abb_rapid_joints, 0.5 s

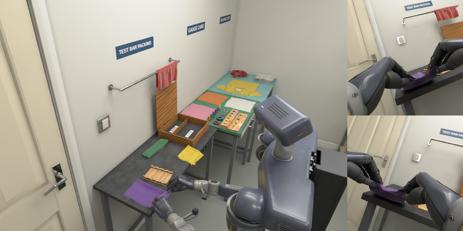R joints 8 -10 -17 96 111 -13 -97, 513 -47 855, 69 47 -56, 63 0 78, 0, tips 14 41 125, 21 53 126, 2 49 127, -12 47 122, -28 49 109. L joints -61 -13 39 96 -6 6 31, 514 49 857, 68 -48 -56, -63 1 -78, 0, tips 15 -40 126, 20 -53 126, 4 -51 127, -13 -47 122, -28 -49 109. Torso joints 552. Base. Camera 33 773 1831, 43 -77 -48, -87 -49 1
T_ROB_R: MoveAbsJ [7.6,-10.4,-17.3,95.7,111.0,-13.4,-97.1], vmax, fine, tool0;
T_ROB_R: g_MoveTo 0.0;
T_ROB_R: Set_thumb [13.8,41.4,124.9];
T_ROB_R: Set_index [20.6,53.2,126.4];
T_ROB_R: Set_middle [2.4,48.8,126.7];
T_ROB_R: Set_ring [-12.4,46.9,121.9];
T_ROB_R: Set_little [-27.7,48.7,109.4];
T_ROB_L: MoveAbsJ [-60.9,-13.0,39.4,95.8,-6.0,5.7,31.3], vmax, fine, tool0;
T_ROB_L: g_MoveTo 0.0;
T_ROB_L: Set_thumb [14.9,-40.3,125.6];
T_ROB_L: Set_index [19.5,-52.9,126.3];
T_ROB_L: Set_middle [4.3,-50.7,127.1];
T_ROB_L: Set_ring [-12.8,-47.0,121.9];
T_ROB_L: Set_little [-27.7,-48.8,109.4];
Set_torso [551.6];
Set_base [0.0,0.0,0.0];

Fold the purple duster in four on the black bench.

T_ROB_R: MoveAbsJ [7.2,-9.4,-17.6,104.8,47.7,-15.6,-30.5], vmax, fine, tool0;
T_ROB_R: g_MoveTo 0.3;
T_ROB_R: Set_thumb [17.1,64.2,115.8];
T_ROB_R: Set_index [20.4,39.1,121.0];
T_ROB_R: Set_middle [4.4,40.9,122.8];
T_ROB_R: Set_ring [-12.4,47.6,121.1];
T_ROB_R: Set_little [-27.6,48.7,109.4];
T_ROB_L: MoveAbsJ [-75.4,-15.0,52.1,104.2,-3.1,-9.4,34.3], vmax, fine, tool0;
T_ROB_L: Set_thumb [16.9,-64.7,116.0];
T_ROB_L: Set_index [19.4,-39.1,121.1];
T_ROB_L: Set_middle [4.8,-41.9,122.5];
T_ROB_L: Set_ring [-12.8,-47.7,121.1];
T_ROB_L: Set_little [-27.8,-48.7,109.4];
Set_base [0.1,0.1,0.0];
